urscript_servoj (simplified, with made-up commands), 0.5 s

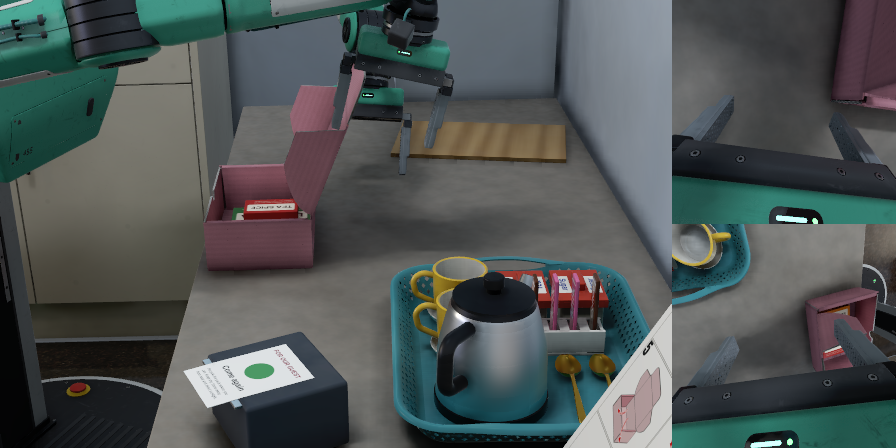R joints 106 5 -101 47 -68 108 -72, 707 -57 1012, -22 -10 -97, -89 -39 24, 110. L joints 100 53 -106 109 103 -57 -15, 573 182 858, 10 -42 -90, -92 -38 8, 110. Torso joints 514. Base. Camera 1208 -1266 1460, -39 83 -41, 91 42 -3
right: servoj([1.8539, 0.0849, -1.7573, 0.8132, -1.1910, 1.8772, -1.2620])
right: rq_move(0)
left: servoj([1.7393, 0.9214, -1.8539, 1.9091, 1.7993, -0.9880, -0.2595])
left: rq_move(0)
set_torso([0.514])
set_base([0.000, 0.000, 0.0000])

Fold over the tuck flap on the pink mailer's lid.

right: servoj([1.8372, -0.0100, -1.7243, 0.8854, -1.1502, 1.8632, -1.0881])
left: servoj([1.7350, 0.9125, -1.8545, 1.9073, 1.7934, -0.9833, -0.2515])
left: rq_move(1)
set_base([0.000, 0.000, -0.0001])
